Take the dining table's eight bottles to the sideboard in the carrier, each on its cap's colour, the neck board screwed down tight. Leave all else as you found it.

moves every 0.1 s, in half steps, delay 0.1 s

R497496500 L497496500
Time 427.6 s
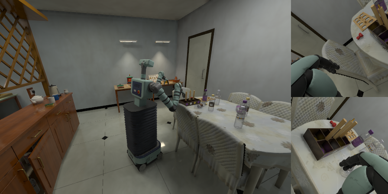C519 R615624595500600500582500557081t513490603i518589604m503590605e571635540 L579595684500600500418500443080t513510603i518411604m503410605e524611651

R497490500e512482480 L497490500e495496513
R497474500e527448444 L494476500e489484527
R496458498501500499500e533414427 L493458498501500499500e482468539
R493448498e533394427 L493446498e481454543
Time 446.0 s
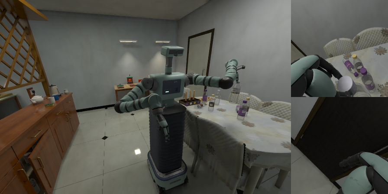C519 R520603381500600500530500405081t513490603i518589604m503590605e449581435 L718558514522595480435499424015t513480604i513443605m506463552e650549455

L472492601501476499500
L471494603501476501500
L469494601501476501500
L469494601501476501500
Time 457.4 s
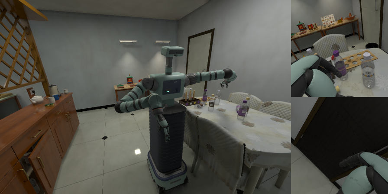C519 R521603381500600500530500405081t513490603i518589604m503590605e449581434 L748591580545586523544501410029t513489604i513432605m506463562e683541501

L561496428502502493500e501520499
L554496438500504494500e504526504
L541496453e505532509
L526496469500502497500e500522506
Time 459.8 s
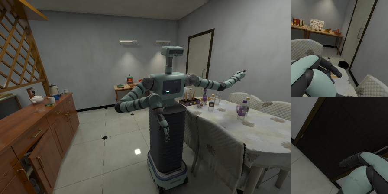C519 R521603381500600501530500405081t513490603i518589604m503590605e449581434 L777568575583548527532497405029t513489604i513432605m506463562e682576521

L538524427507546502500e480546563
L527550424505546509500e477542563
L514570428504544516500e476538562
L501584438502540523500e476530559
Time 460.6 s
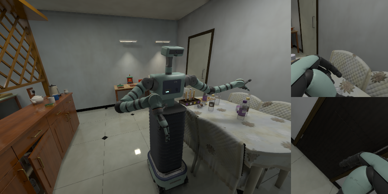C519 R521603381500600500530500405081t513490603i518589604m503590605e449581434 L783594548576564485478503402029t513489604i513432605m506463562e674588543

L487528493498508510500e493502515
L493510498
L496498501499502501500
hold
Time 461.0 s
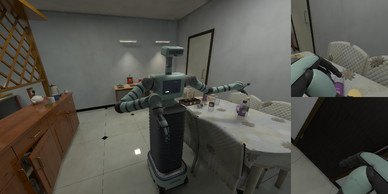C519 R521603381500600500530500405081t513490603i518589604m503590605e450581434 L781603546569569480471500404029t513489604i513432605m506463562e672589547

L499494501
hold
L500504500
L503518500
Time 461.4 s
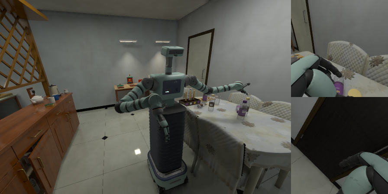C519 R521603381500600500530500405081t513490603i518589604m503590605e450581434 L781603546568570479471500404029t513489604i513432605m506463562e672589547

L508526500
L513530499
L517528498
L520526495
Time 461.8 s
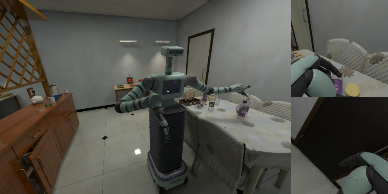C519 R521603381500600500530500405081t513490603i518589604m503590605e450581434 L784610545568570479471500404029t513489604i513432605m506463562e673589545

L516522496
L511516497
L506508497
hold
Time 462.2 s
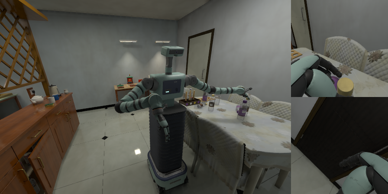C519 R521603381500600500530500405081t513490603i518589604m503590605e449581434 L788616544569570479471500404029t513489604i513432605m506463562e676585540

hold
Lt500498500i500502500
Lt500495500i500505500
hold
Lt500495500i500505500
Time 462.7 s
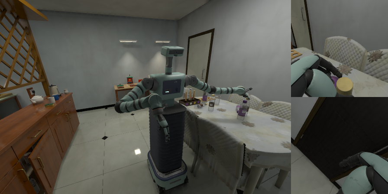C519 R521603381500600500530500405081t513490603i518589604m503590605e449581434 L788616544569570479471500404025t513487604i513435605m506463562e676585539

Lt500496500i500505500
Lt500496500i500505500
Lt500496500i500505500
Lt500496500i500505500
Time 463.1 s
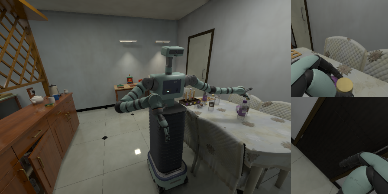C519 R521603381500600500530500405081t513490603i518589604m503590605e449581434 L788616544569570479471500404017t513482604i513441605m506463562e676585539

Lt500499500i500502500
Lt500494499i501506499m500500499
Lt500490498i501510497m500500497
Lt500488497i501512496
Lt501487497i501513497m500500497
Lm500500497
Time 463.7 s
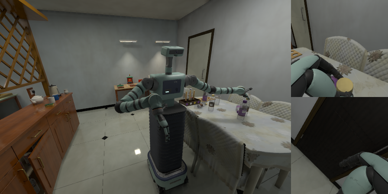C519 R521603381500600500530500405081t513490603i518589604m503590605e449581434 L788616544569570479471500404015t513481604i513443605m506463559e676585539

hold
Lm500500497
hold
hold
Lm500500498
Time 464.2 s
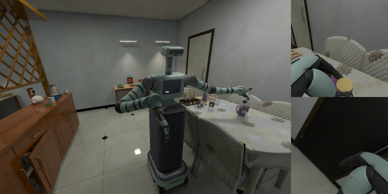C519 R521603381500600500530500405081t513490603i518589604m503590605e449581434 L788616544569570479471500404015t513481604i513443605m506463555e676585539

L497496503
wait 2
L494476503
L490454501
L483434500
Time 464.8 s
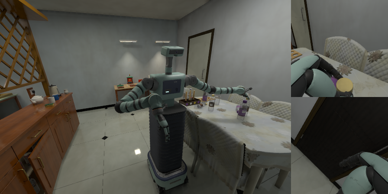C519 R521603381500600500530500405081t513490603i518589604m503590605e449581434 L787612544569570479471500404015t513481604i512443605m506463554e676586541

L475418499e492502524
L462408498e490506524
L452406496e488512517
L445408497e491514508
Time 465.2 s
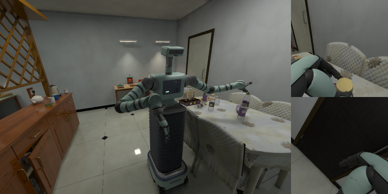C519 R521603381500600500530500405081t513490603i518589604m503590605e449581434 L781595543569570479471500404015t513480604i512443605m506463554e674587546

L441410496e494512500
L439412494e497508491
L439412494e503504483
L438412496e509498475
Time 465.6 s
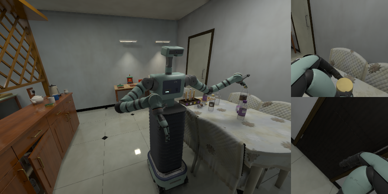C519 R521603381500600500530500405081t513490603i518589604m503590605e450581434 L770578542569569479471500404015t513480604i512443605m506463554e672589546

L436412500500498500500e512494469
L435418513500496500500
L433426528501492501500
L434440549501488501500
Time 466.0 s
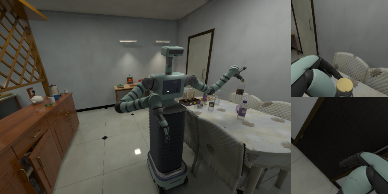C519 R521603380500600500530500405081t513490603i518589604m503590605e450581434 L756560543569569479472500404015t513480604i512443605m506463554e675589540

L439458569500484500500e504494496
L444476584500480500500e498498516
L450488592500480500500e494502525
L454494597499480501500e491502531
